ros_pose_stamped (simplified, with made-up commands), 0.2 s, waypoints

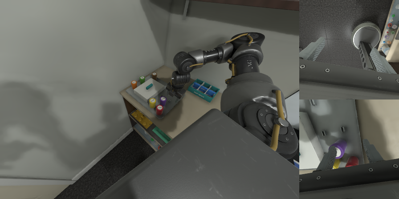R 401 -430 115, 17 -12 -98, -97 -21 -15, 64. L 305 390 368, 0 0 -100, 0 -100 0, 110. Base. Head -34 50. Camera 114 -44 633, 53 -36 -77, -56 -83 0
right_pose: {position: {x: 0.4007, y: -0.4300, z: 0.1151}, orientation: {x: -0.770, y: 0.629, z: -0.107, w: 0.008}}
right_gripper: {position: 0.0643}
left_pose: {position: {x: 0.3053, y: 0.3902, z: 0.3682}, orientation: {x: -1.000, y: 0.000, z: 0.000, w: 0.001}}
left_gripper: {position: 0.1100}
base: {forward: 0.0000, left: 0.0000, turn_left: 0.000}
head: {pan: -0.598, tilt: 0.872}

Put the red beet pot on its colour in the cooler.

right_pose: {position: {x: 0.4010, y: -0.3781, z: 0.1116}, orientation: {x: -0.766, y: 0.626, z: -0.123, w: -0.079}}
left_pose: {position: {x: 0.3052, y: 0.3911, z: 0.3682}, orientation: {x: -1.000, y: 0.000, z: 0.000, w: 0.000}}
